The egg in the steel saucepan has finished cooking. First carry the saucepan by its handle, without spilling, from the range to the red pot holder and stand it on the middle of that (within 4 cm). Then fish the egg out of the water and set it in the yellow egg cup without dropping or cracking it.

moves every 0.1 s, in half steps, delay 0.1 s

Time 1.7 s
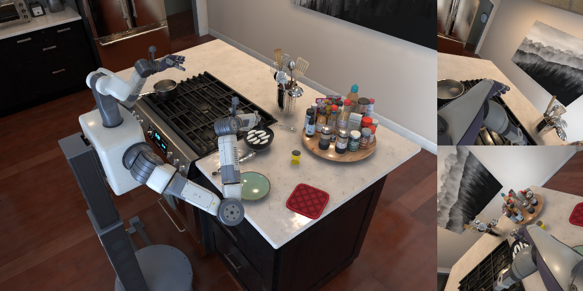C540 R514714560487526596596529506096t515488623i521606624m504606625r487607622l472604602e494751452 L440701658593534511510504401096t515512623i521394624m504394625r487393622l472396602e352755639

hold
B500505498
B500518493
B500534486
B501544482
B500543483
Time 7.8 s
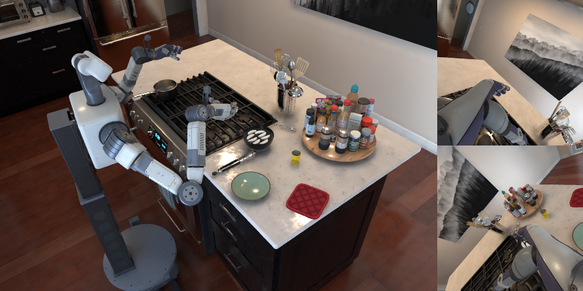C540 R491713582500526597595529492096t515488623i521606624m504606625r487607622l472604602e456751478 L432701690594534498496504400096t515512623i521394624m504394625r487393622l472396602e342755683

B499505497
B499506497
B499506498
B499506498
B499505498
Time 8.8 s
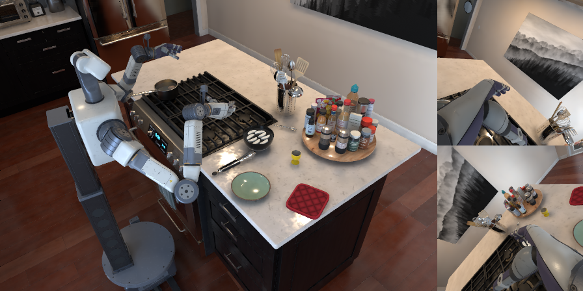C540 R488714585502526597595529490096t515488623i521606624m504606625r487607622l472604602e452751481 L431701693594534496494504400096t515512623i521394624m504394625r487393622l472396602e341755687

B499505498
B499505498
B500504498
B500504498
B499503498
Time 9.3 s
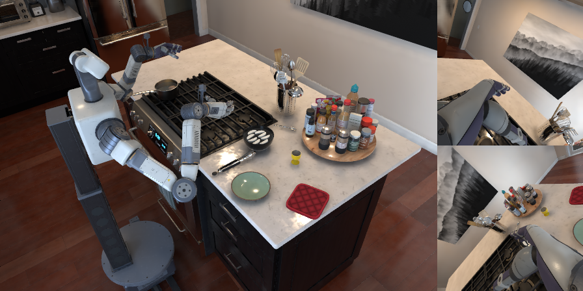C540 R487714586502526596595529490096t515488623i521606624m504606625r487607622l472604602e450751482 L431701694594534495494504400096t515512623i521394624m504394625r487393622l472396602e341755689

B499503499
B500503499
B500503499
B499503499
hold
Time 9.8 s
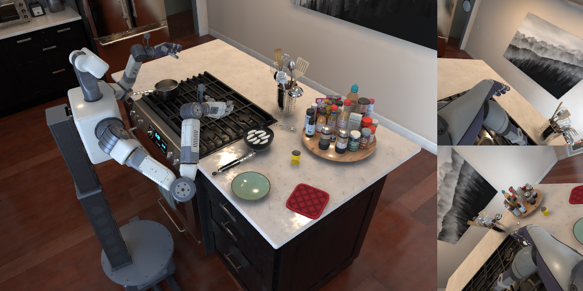C540 R486714586503526596595529489096t515488623i521606624m504606625r487607622l472604602e449751483 L431701695594534495493504400096t515512623i521394624m504394625r487393622l472396602e340755691

B500502499
hold
hold
hold
hold
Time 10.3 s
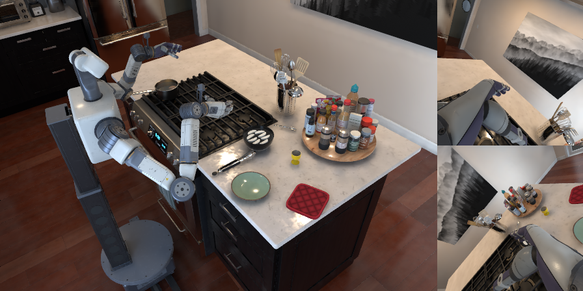C540 R486714586503526596595529489096t515488623i521606624m504606625r487607622l472604602e448751483 L431701696594534495493504400096t515512623i521394624m504394625r487393622l472396602e340755691

B500502499
B500503499
B499504498
B499506498
B499508497
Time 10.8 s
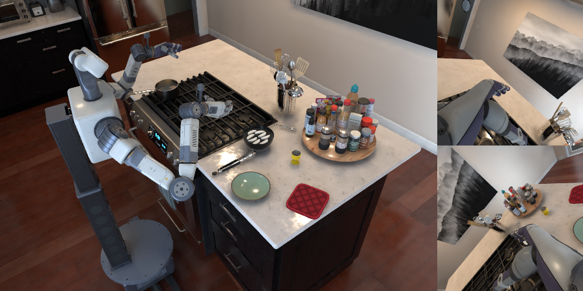C540 R485714587504526596595529489096t515488623i521606624m504606625r487607622l472604602e447751484 L430701696594534494493504400096t515512623i521394624m504394625r487393622l472396602e340755692

B498508497
B498509496
B499510496
B498511496
B498510496
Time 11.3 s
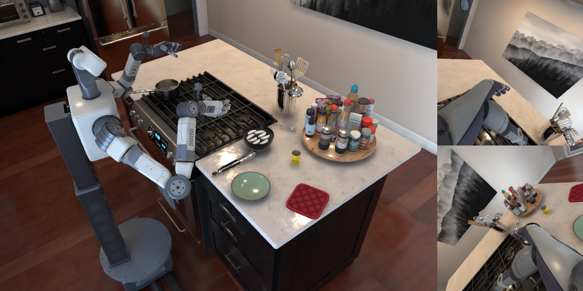C540 R483714589505526596595529487096t515488623i521606624m504606625r487607622l472604602e443751487 L429701699594534493491504400096t515512623i521394624m504394625r487393622l472396602e339755697

B498510496
B498510496
B499510496
B499508496
B498507497
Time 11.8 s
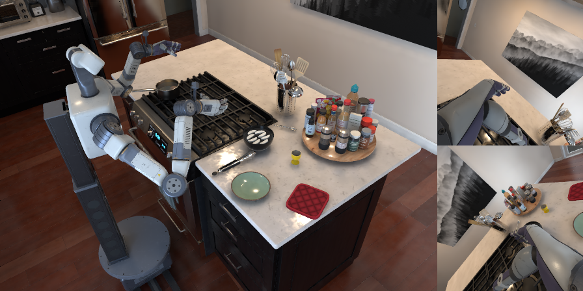C540 R480714592506526596595529486096t515488623i521606624m504606625r487607622l472604602e439751490 L428701702594534492490504401096t515512623i521394624m504394625r487393622l472396602e338755701

B499506498
B499504498
B499502499
hold
B500501500
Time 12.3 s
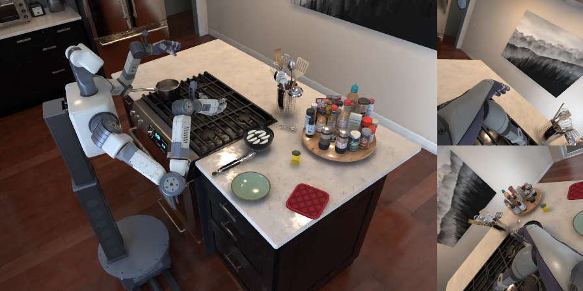C540 R479714592507526596595529486096t515488623i521606624m504606625r487607622l472604602e437751491 L428701703594534491489504401096t515512623i521394624m504394625r487393622l472396602e338755702

B500502499
B499504498
B499506498
B499507497
B498508497
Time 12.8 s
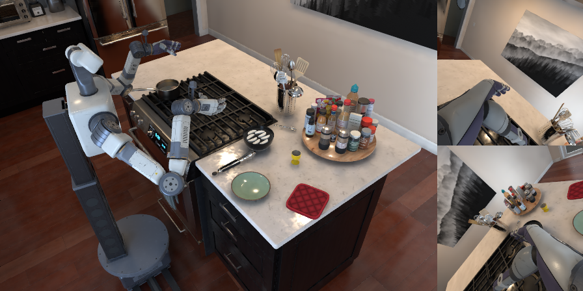C540 R478714593507526596595529485096t515488623i521606624m504606625r487607622l472604602e436751492 L428701705594534491489504401096t515512623i521394624m504394625r487393622l472396602e337755704

B498509496
B498510496
B498510496
B498510496
B498510496
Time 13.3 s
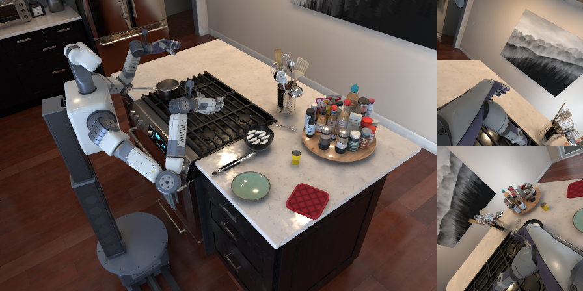C540 R475714595509526596594529484096t515488623i521606624m504606625r487607622l472604602e432751495 L427701708593534489487504401096t515512623i521394624m504394625r487393622l472396602e336755708

B498510496
B498510496
B498509496
B498508496
B498506497
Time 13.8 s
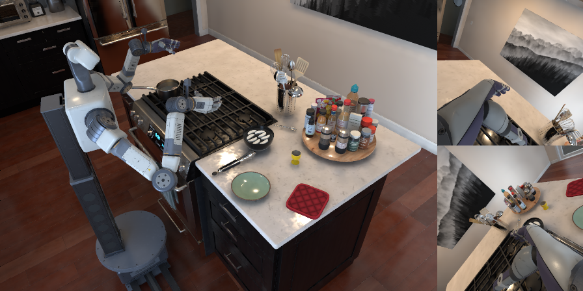C540 R473714597510526596594529482096t515488623i521606624m504606625r487607622l472604602e428751497 L426701710593534488486504401096t515512623i521394624m504394625r487393622l472396602e335755712

B499505498
B500503499
B499502499
hold
B500503499
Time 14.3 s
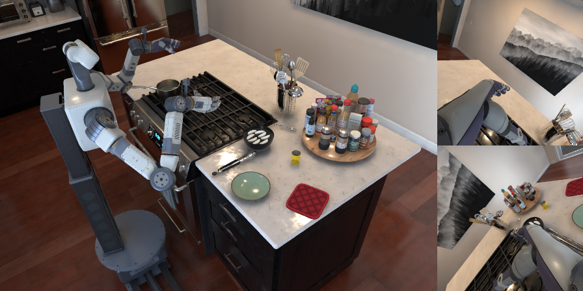C540 R472714598511526596594529482096t515488623i521606624m504606625r487607622l472604602e426751498 L425701711593534487485504401096t515512623i521394624m504394625r487393622l472396602e335755714

B499506498
B498508497
B498508497
B498507497
B498505498
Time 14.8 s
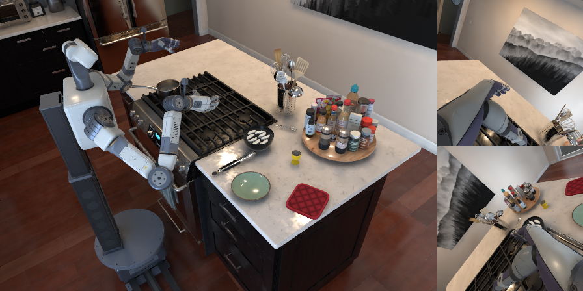C540 R470714600511526596594529481096t515488623i521606624m504606625r487607622l472604602e424751500 L424701713593534487484504401096t515512623i521394624m504394625r487393622l472396602e334755716

hold
hold
hold
Lt501500500i500499500
Lt520488503i501493497m500496500r500499500
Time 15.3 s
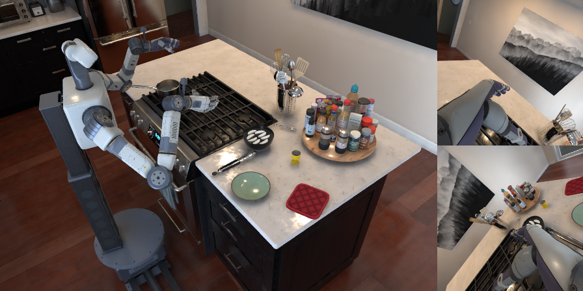C540 R470714600512526596594529481096t515488623i521606624m504606625r487607622l472604602e423751500 L425701713593534486484504401096t515512623i521394624m504394625r487393622l472396602e334755717

Lt550458495i502483492m500486497r499491497l499498499
Lt558429477i504469479m500466488r498484494l495492495
Lt533412458i504471478m500466485r496471483l491486489
Lt493423456m500472482l491486486
Li502491491m501486487r498486489l494491490
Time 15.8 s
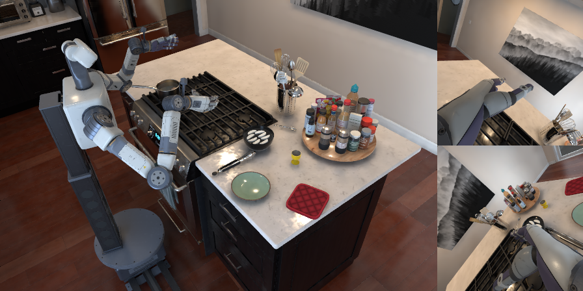C540 R470714600512526596594529481096t515488623i521606624m504606625r487607622l472604602e423751500 L424701713593534486484504401043t576417586i525364605m504355610r484365607l464383593e334755717

Lt483481489m501493493r499495495l496494493
Lt494495497i500506503m500502502r499499499
Lt500501501i498529511m500523514r500511507l499500500
Lt502503503i497549506m500547515r502534513l503520512
Lt505506504i498544497m500557503r503549505l506541511
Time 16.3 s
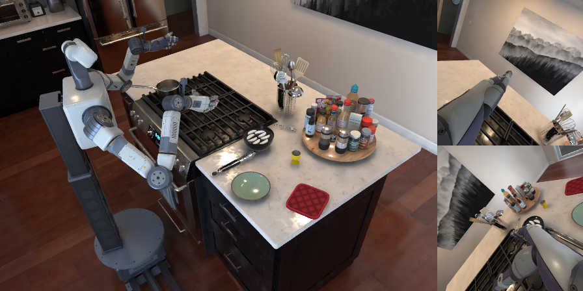C540 R470714600512526596594529481096t515488623i521606624m504606625r487607622l472604602e423751500 L424701713593534486484504401001t559400577i524392614m504374618r484375612l461384593e334755717

Lt505505503m500538496r503542496l506544502
Lt504503500m500518495r502527491l504530492
Lt502501500i500504497m500507496l502513493
Ll501505496
Li499507504m499508504r500507504l497506503
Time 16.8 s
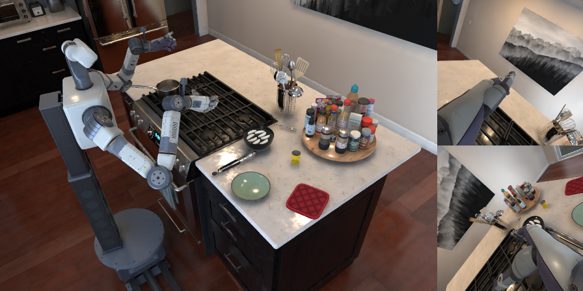C540 R470714600512526596594529481096t515488623i521606624m504606625r487607622l472604602e423751500 L424701713593534486484504401000t565404579i523419606m505415611r487422606l468431592e334755717

Li501507504m499508504r498508504l497507503
Li501507504m499508504r499508504l498507503
Li500508503m500508504r500508503l500507503
Li499508503m500508503r501508503l501506503
Li499508503m500510502r501508503l501506502
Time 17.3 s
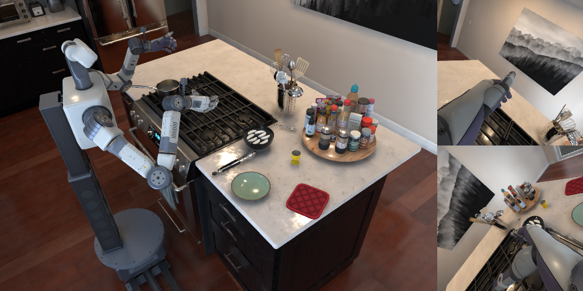C540 R470714600512526596594529481096t515488623i521606624m504606625r487607622l472604602e423751500 L424701713593534486484504401000t565404579i523430612m504427619r486434613l466441597e334755717

Li499508502m501511499r501509501l502506502
Li499508502m501512498r501511499l502506502
Li499508502m501512497r501512497l502506501
Li499508501m500512496r502512496l502506501
Li499508501m500512496r502511495l502506501
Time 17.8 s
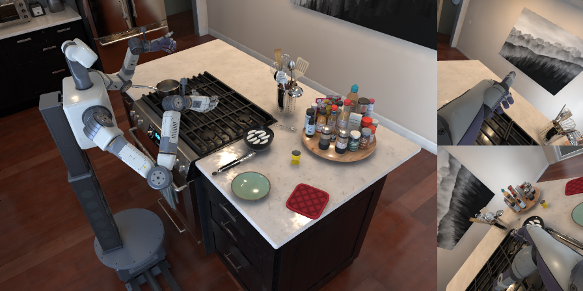C540 R470714600512526596594529481096t515488623i521606624m504606625r487607622l472604602e423751500 L424701713593534486484504401000t565404579i522443616m504446616r488450612l469450600e334755717

Li499509499m501512495r502511495l502506501
Li499510498m501511495l501503502
L497504500503504500500i499511496l500500503
L486516496510514500500i499511495r500501499l499498503
L477528493517526499500i500509496
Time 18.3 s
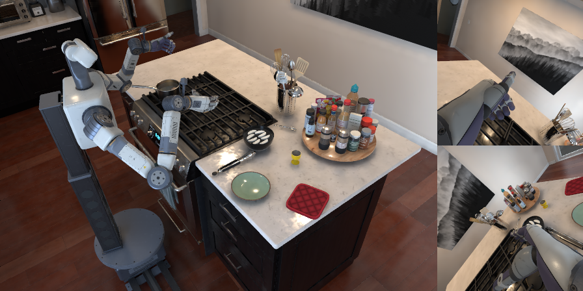C540 R470714600512526596594529481096t515488623i521606624m504606625r487607622l472604602e423751500 L423702713592535484480507402000t565404579i520458612m505460610r490461607l470454604e331756717

L468534492522532498500i500505497
L467534490523532497500
L470534491523532497500
L473532491522532498500
L473534491522532498500
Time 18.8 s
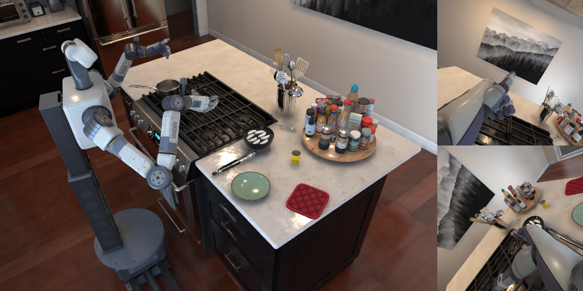C540 R470714600512526596594529481096t515488623i521606624m504606625r487607622l472604602e423751500 L415711710586538465454526415000t565404579i520463609m505460610r490461606l469453604e310764711

L471534490523532497500
L470534491523534497500
L470532491522534498500
L471532490522532498500
L473534488523532497500
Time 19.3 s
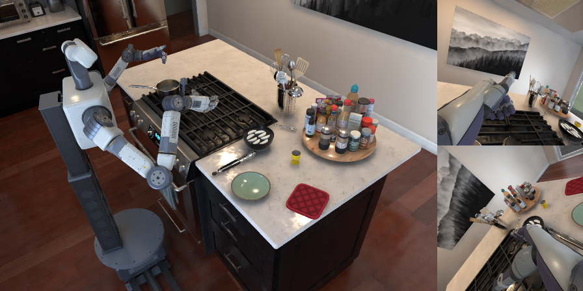C540 R470714600512526596594529481096t515488623i521606624m504606625r487607622l472604602e423751500 L407720707574545450433542439000t565404579i520463609m505460610r490461606l469453604e297767705

L473534488523532497500
L471532490523532500500
L471532490523532500500
L473534488524534499500
L473534488524534499500
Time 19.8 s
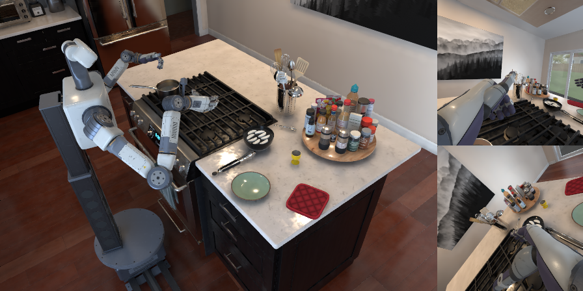C540 R470714600512526596594529481096t515488623i521606624m504606625r487607622l472604602e423751500 L399729703559555441420553470000t565404579i520463609m505460610r490461606l469453604e294770701

L473532488523534497500
L472532487522532498500
L472532487523532500500
L472532487524532499500
L473532488524532499500
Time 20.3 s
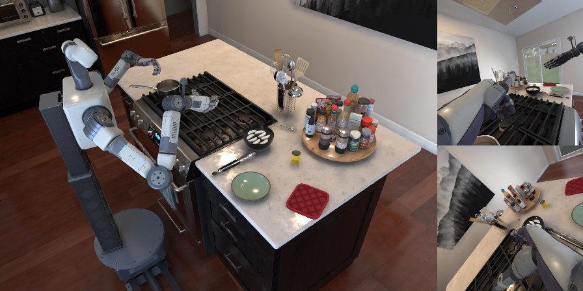C540 R470714600512526596594529481096t515488623i521606624m504606625r487607622l472604602e423751500 L391738700542567439418557506000t565404579i520463609m505460610r490461606l469453604e295770701

L473532488522532498500
L473532488523534500500
L473532486523534500500
L473532486523532500500
L473534486522532498500
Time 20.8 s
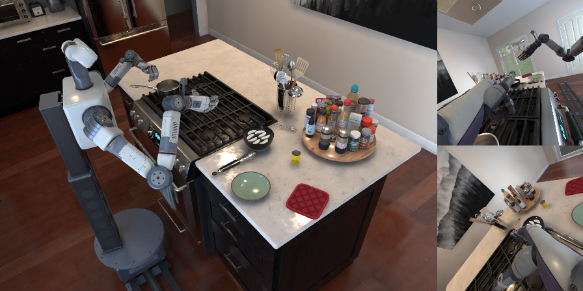C540 R470714600512526596594529481096t515488623i521606624m504606625r487607622l472604602e423751500 L383747697526579444426553541000t565404579i520463609m505460610r490461606l469453604e296768704

L474538487520528499500
L483552491513520500500
L491560495507510499500
L497540500
L500514500
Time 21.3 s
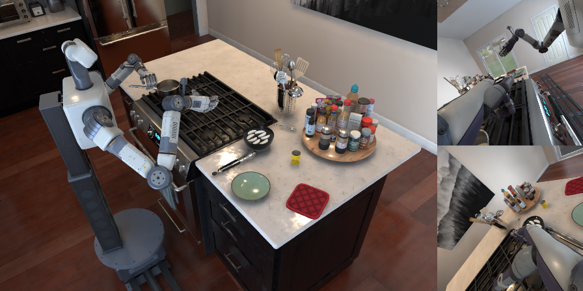C540 R470714600512526596594529481096t515488623i521606624m504606625r487607622l472604602e423751500 L379759695519584449434549557000t565404579i520463609m505460610r490461606l469453604e295770701

hold
hold
L492496512500514500500
L481490525500528500500
L479488532500534500500e516454549
L479490532501536502500e507440553
